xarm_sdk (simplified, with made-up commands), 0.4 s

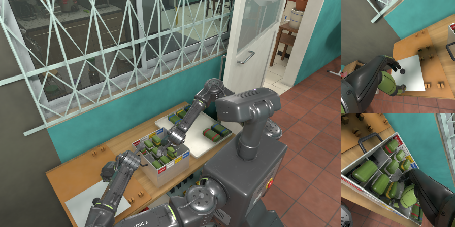R 418 -46 140, -13 -27 -96, 99 -10 -11, 33, tips 16 14 124, 15 79 125, 6 45 63, -10 43 56, -22 42 51. L 432 283 218, 1 0 -100, -96 -28 -1, 50, tips 15 -14 124, 24 -79 125, 7 -79 125, -10 -40 66, -22 -39 60. Base. Camera -184 574 1089, 55 -56 -62, -72 -70 -1
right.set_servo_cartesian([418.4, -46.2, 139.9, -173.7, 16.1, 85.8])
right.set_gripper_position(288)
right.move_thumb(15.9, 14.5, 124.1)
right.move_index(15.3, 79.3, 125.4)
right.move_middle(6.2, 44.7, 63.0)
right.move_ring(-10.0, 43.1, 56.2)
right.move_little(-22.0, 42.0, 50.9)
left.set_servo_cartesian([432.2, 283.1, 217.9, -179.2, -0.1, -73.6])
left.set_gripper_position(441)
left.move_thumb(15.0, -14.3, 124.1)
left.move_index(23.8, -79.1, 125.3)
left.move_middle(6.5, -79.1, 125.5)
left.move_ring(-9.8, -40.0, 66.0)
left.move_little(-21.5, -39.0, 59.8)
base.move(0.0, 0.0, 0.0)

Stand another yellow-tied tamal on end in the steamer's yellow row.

right.set_servo_cartesian([417.7, -46.9, 134.0, -173.7, 16.0, 85.8])
right.set_gripper_position(287)
right.move_thumb(15.7, 13.3, 124.2)
right.move_index(15.1, 80.3, 125.5)
right.move_middle(6.3, 44.7, 62.9)
right.move_ring(-10.1, 43.3, 56.1)
right.move_little(-21.6, 42.1, 50.9)
left.set_servo_cartesian([432.1, 283.2, 217.9, -179.1, -0.1, -73.6])
left.set_gripper_position(438)
left.move_thumb(15.1, -14.1, 123.9)
left.move_index(23.8, -79.3, 125.4)
left.move_middle(6.5, -79.2, 125.4)
left.move_ring(-9.8, -39.9, 65.9)
left.move_little(-20.8, -39.0, 59.2)
base.move(0.0, 0.1, 0.0)
